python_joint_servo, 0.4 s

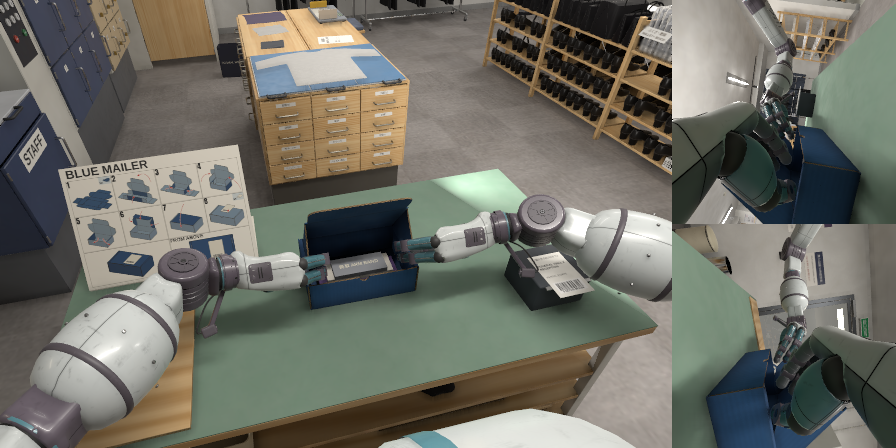R joints 59 46 -52 106 117 -33 -113, 689 -20 925, 62 56 -56, -41 83 38, 23, tips 21 36 153, 30 80 155, 6 79 154. L joints 58 60 -50 98 143 -47 -136, 692 196 924, 60 -58 -56, 43 82 -38, 23, tips 21 -36 153, 30 -79 155, 6 -79 154. Torso joints 481. Base. Camera 89 253 1535, 76 -14 -64, -21 -98 -3
right.servo_j([1.034, 0.810, -0.915, 1.843, 2.042, -0.572, -1.973])
right.gripper.move(0.023)
right.move_thumb(0.021, 0.036, 0.153)
right.move_index(0.030, 0.080, 0.155)
right.move_middle(0.006, 0.079, 0.154)
left.servo_j([1.011, 1.045, -0.870, 1.714, 2.499, -0.813, -2.372])
left.gripper.move(0.023)
left.move_thumb(0.021, -0.036, 0.153)
left.move_index(0.030, -0.079, 0.155)
left.move_middle(0.006, -0.079, 0.154)
torso.move(0.481)
base.move(0.000, 0.000, 0.000)

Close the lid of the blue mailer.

right.servo_j([1.008, 0.857, -0.924, 1.916, 2.036, -0.532, -1.958])
right.gripper.move(0.022)
right.move_thumb(0.021, 0.037, 0.153)
left.servo_j([0.921, 1.081, -0.798, 1.785, 2.487, -0.799, -2.365])
